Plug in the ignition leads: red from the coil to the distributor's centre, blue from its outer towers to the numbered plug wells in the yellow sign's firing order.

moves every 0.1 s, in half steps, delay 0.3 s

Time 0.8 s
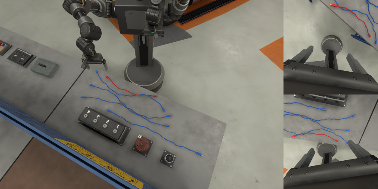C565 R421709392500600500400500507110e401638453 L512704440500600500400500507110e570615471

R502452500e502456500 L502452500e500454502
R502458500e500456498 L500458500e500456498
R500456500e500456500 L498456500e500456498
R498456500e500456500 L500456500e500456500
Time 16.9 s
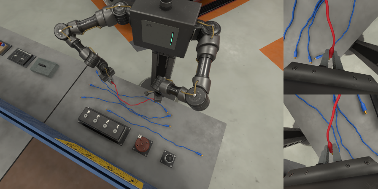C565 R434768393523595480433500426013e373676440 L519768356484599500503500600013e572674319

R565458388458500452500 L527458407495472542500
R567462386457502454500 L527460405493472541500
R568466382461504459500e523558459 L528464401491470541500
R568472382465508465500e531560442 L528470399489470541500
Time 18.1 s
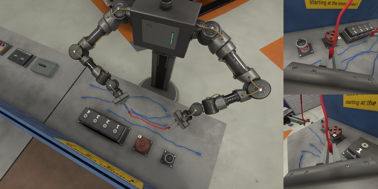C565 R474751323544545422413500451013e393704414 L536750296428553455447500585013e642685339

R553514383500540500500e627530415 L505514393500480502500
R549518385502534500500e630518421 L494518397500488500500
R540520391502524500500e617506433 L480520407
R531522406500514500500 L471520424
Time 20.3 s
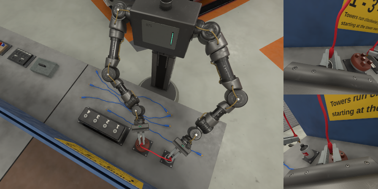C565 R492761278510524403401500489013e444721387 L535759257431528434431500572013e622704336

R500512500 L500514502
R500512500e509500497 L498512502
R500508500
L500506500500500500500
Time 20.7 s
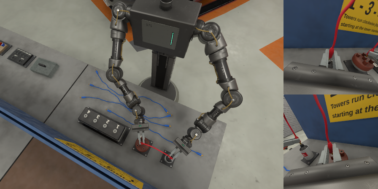C565 R492764279510518402401500489013e447723389 L536763257430523433431500572013e621708337

R500504500500500500500
hold
hold
R500514500502500500500 L500512500502500498500
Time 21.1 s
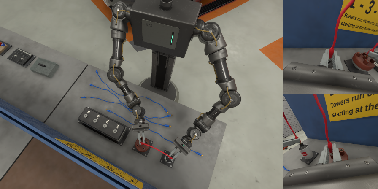C565 R492765279510517402401500489013e448723388 L536764257430522432431500572013e620709337

R500522500504500501500 L500522500
R500528500506500501500 L500530500505500497500
R500530500508500501500 L498530500505500495500e489502496
R500532498 L498532500
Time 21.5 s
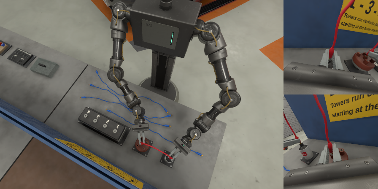C565 R492766279510517402401500489013e450724389 L536764257430522432431500572013e619710338

R500530498508500501500 L498532500507500495500
L498528500
hold
hold
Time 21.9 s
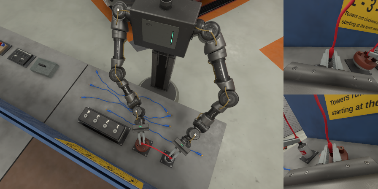C565 R492768279510517402401500490013e451724389 L536766257430522432430501572013e617710337

R498530498 L498530500507502495500
R498534498510500500500 L498532500
hold
hold
R500526498508500501500 L498526500
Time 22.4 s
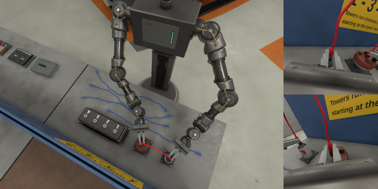C565 R492768279510517402401500490013e452724389 L536766257430522432430500572013e617710337

R500520500 L498518500505502497500
R500512500506500501500 L500510500
R500506500504498501500 L500504500502500498500
R500500500502498500500 L500500500
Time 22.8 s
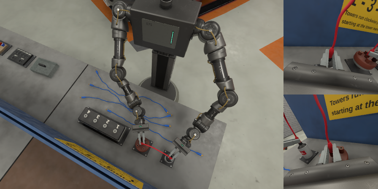C565 R492768279510517402400500490013e451725389 L536766257430522432430500572013e618710337

R500498500 L500496500500500500500
R498496500500500500500
hold
hold
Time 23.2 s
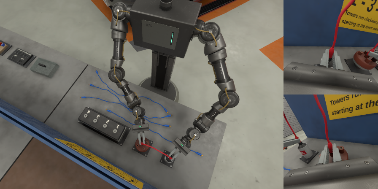C565 R492768279510518402401500489013e449724389 L536766257430523432430500572013e619710337

R500496500500500500510 L500494502500500500510
R500496500500500500507 L500494502500500500507
hold
hold
R499502506 L504502503
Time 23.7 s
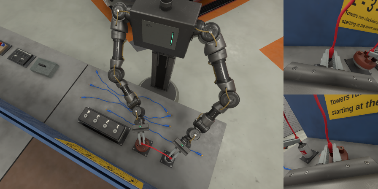C565 R492768279511518402401500489013e449724389 L536766257430523432431500572014e619709337

R498498522 L514500515
R496492544e453500512 L529494530500502498500
R491480574506496501500e416490518 L543486544508510489500
R488470593516492503500e388476523 L550478551518520479500
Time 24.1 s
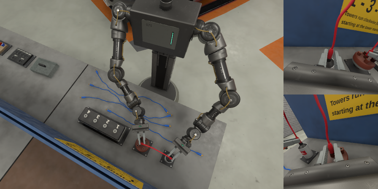C565 R492767279511518402401500489020e447724390 L536765257430523432431500572020e621709338

R473472593532482506500e366452525 L546476549524528470500
R461482582543474510500e364430523 L541484542527532464500
R445488568549470513500e375412516 L541490530527534460500
R441496561550470515536e399406509 L547492523528534458536
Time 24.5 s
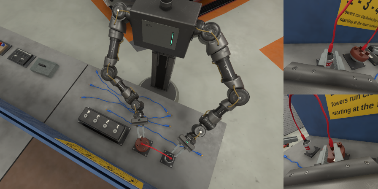C565 R491763294514525404401500486020e427720394 L545762266427534440437500577020e634696338

R433498555550470517500e423402499 L552494515524534456500
R430502553551470519500e445402488 L558496506523532453500
R428506552551470523500e465404480 L557500498519532453500
R424508552550470527500 L556504494517534452500
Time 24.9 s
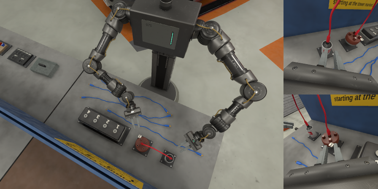C565 R480761308528555421406499466027e406702396 L553760272430562465456500590024e637679334

R424512550548472529500 L554510491513534451500
R424514550547472531500 L554514491511532451500
R428520550545472532500 L552520491507532450500
R428520550543470534500 L551524489505532450500e406492469
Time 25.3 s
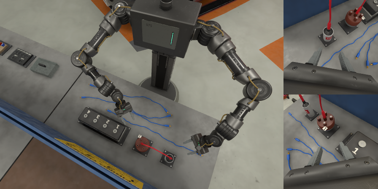C565 R466762318530581450415498447056e401685392 L565761272448584488478500597056e627668327

R428524548540472536500 L549526488501532449500e410508472
R428526548540472540500 L546532492499532449500e414520481
R430528549537472541500 L544534492495532450500e422526484
R431530547533472542500 L542536491493532450500e430536492
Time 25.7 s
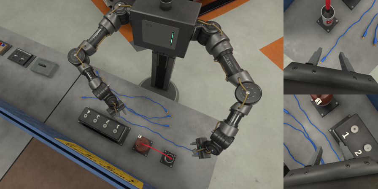C565 R452766328517597481428499431056e406676385 L575765270477597500500500600056e610666321

R431534545531472544500 L540536493490534452500e440536493
R431536545529472544500 L538538492488532451500e447538499
R432538541525474541500 L534538490485530457500e461542501
R438542538518480534500 L532544493486526463500e475552506
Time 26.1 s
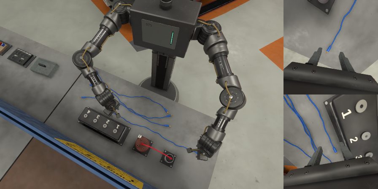C565 R438772338491599505443499418056e417674377 L584772268510599497522500598056e597672319

R456542529510488522500 L523542494490518476500e483550507
R475534518504494511500 L515536497494508487500e486544508
R488520508 L506520499
L502508500498502498500
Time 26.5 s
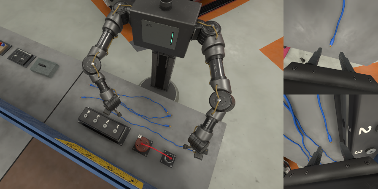C565 R425780346465592517457500410056e426680374 L591780266535592484541500591056e591681320

L500500500
L500500502500500500500
hold
R500506502502500500481 L500506500500500500469
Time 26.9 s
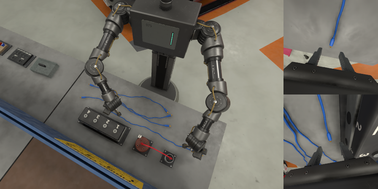C565 R423784347462591517458500409056e426682374 L592784266538591482543500590056e591684320

R499518504 L500518500
R501534506502502500500 L500534500
R503546507 L500544500
R503548505 L500548500
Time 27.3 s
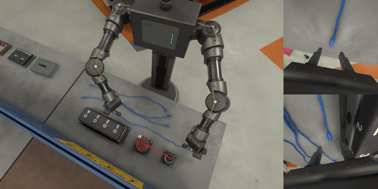C565 R423785347462591518458500409041e427683374 L592785266538591482543500590041e590686321

R501542504 L500540500
R500528500 L500528500
R500516500 L500516500
R500508500 L500508500
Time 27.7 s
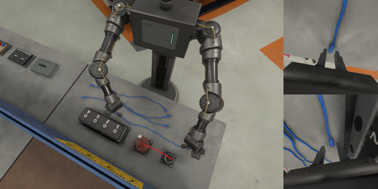C565 R423794348462591519457501410037e430690375 L592794266538591482543500590025e584694323

hold
hold
R500502502500502500463 L500502500500500500475
hold
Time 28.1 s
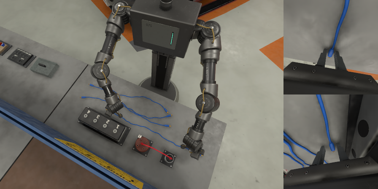C565 R424796348462591518457500409037e432692375 L592796266538591482543500590025e583696324

hold
hold
hold
hold
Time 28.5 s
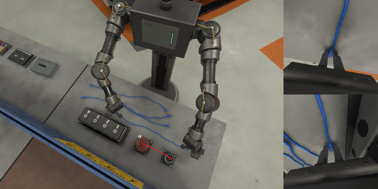C565 R424796348462591518457500410013e432692375 L592796266538591482543500590013e583696324

hold
hold
hold
hold
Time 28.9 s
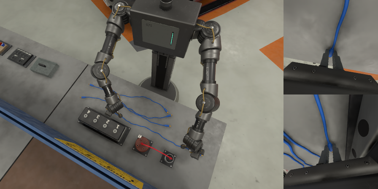C565 R424796348462591519457500410013e432692375 L592796266538591482543500590013e583696324

R502484498 L491478503
R505464497498500498500 L480454509502498502500
R507446495494508489500e455446502 L459426513505490509500
R509440495487518479500 L444416520507480517500
R509442495483524473500 L429418522510468526500
R507450495481528468500 L429432522512458533500
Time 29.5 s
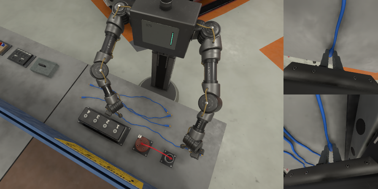C565 R424792348463591518457500410013e427687375 L590791267537591483542500591013e587689321

R507456495481528468500 L427444520509454538500
R507458493479530470500 L428448518507452540500
R510456492476530473500 L427454520503452539500
R508454491474530473500 L425454519499452538500
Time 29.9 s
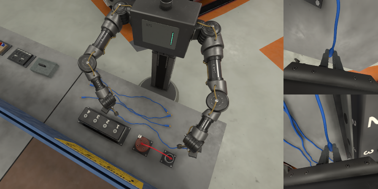C565 R426781347483598511442499419013e410678383 L576775271522597495520500598013e590679319

R505456493474528475500 L424456519495452540500
R503458492472528475500 L422460519493452539500e571502513
R504458491472528477500 L420464518489452539500
R502456488469530478500 L420466516487452538500
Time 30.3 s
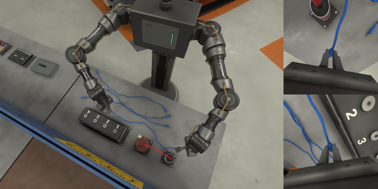C565 R428772345503600496426499433013e395675395 L561766275496600499487500599013e601677320

R502456486469530480500 L420468516484452536500
R501458484469530482500 L420472518480452535500
R499458482468528484500e467504561 L416476518476452532500
R498462477466528486500e474508554 L416478518474452530500
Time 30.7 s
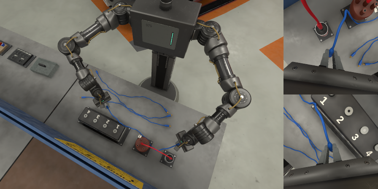C565 R428763343515595474414499449013e384675410 L545759278473595486455500589013e613680323

R497474469466528488500 L416482518473454528500
R496488463465528490500 L416488518471454525500
R496498457463528491500 L416492516468452523500e437552501
R494506454463530491500 L416496516466452520500e416554501
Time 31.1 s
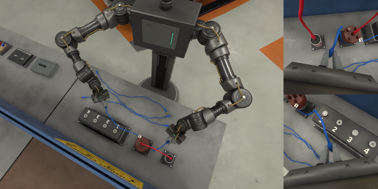C565 R428755339516585450405499468013e379677420 L529754282463584460428501569013e614688326

R494510454463530493500 L416498516464452518500e400554505
R494508454462530497500 L416502516463452514500e377542505
R494508452464528500500 L407506508466456508500e353522506
R493510448465528502500 L397510496469462505500
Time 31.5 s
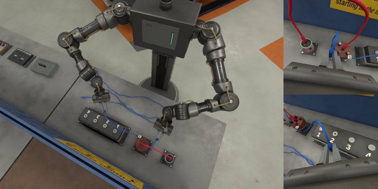C565 R427755330509570429401500488013e380687425 L512752285469566432409500542013e598699326

R490514439473522501500 L405516473479476502500
R491516435482514501500 L423522454490490500500
R496510444 L454520447496498499500
R501508462 L481516456
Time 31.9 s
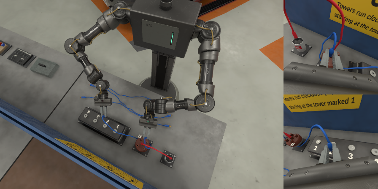C565 R426757320494551414400500507012e386700423 L493754286488548413401499514013e568702329

R502502480500500502500 L497506473
L500500490
hold
hold
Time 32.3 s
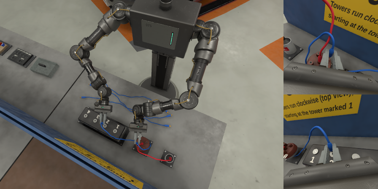C565 R424759310490546412401500511012e390704418 L484758277490545411401500511013e559700330

hold
R502510500496500499500e505504497 L502510498498500500500
R502520500492500501500 L502520498496500501500
R500528502 L500528500
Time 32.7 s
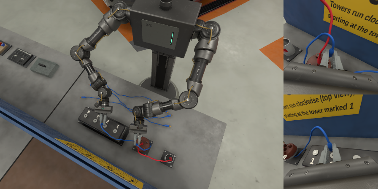C565 R424759310490546412401500511012e390704418 L484758277490545411401500511013e559700330

R500528502496500501500 L500526500496500499500
R500522502 L500522502
R502518500 L500518502
R500512500 L500514500
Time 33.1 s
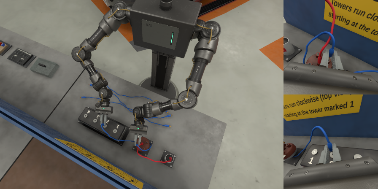C565 R424763310490543410401500511012e392707418 L484762276490543410401499511013e557701331

R502512500 L500512500
R500508500
L500506498
hold
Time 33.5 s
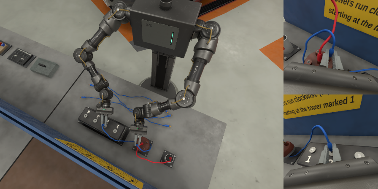C565 R424767310490542410401499511012e393709418 L484765277490542410401500511013e555702332

hold
R500514498 L500512498
R500522498 L500520498502502498500
R500528498504500499500 L500526498504502499500
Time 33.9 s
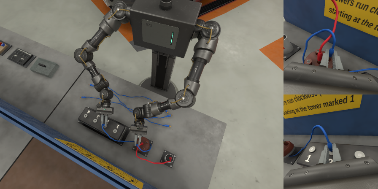C565 R425767311490542410401499511012e394709418 L484765277490542410401500511013e555702333

R498528498506500499500 L500526498506500499500
R498532498508500499500 L501530496508500499500
R498536498508500499500 L501534496509500497500
R499540496510500500500 L501532496
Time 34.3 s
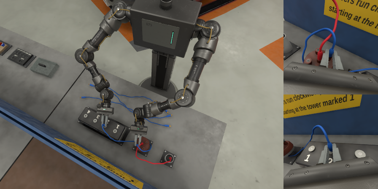C565 R425768311490542410401500511012e395710418 L484767277489542410401499512013e554703333

R501540496 L501534496509500497500
hold
hold
R499538496 L501538496511502496500
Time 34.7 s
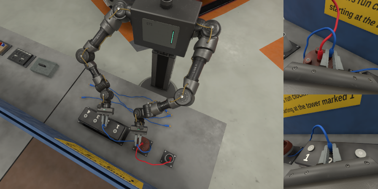C565 R425770311489542410401500512012e396711417 L484768277489542410401499511013e554703334

R499540496 L501540496
hold
hold
R501532496e497494493 L501532496
R500524498508498499500 L501524496509500497500e502502498
